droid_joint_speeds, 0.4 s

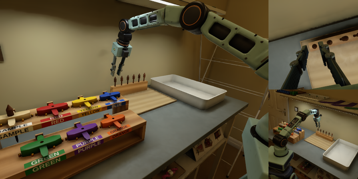R joints 19 59 10 42 -12 60 9, 770 -213 175, 32 -12 -94, -35 -94 0, 32. Torso joints 386. Base. Camera 224 499 409, 46 -81 -36, -85 -52 7

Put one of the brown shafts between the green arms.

[0.01, 0.05, -0.01, 0.07, 0.00, -0.13, 0.01, 0.77, 0.000, 0.000, 0.000, 0.000]
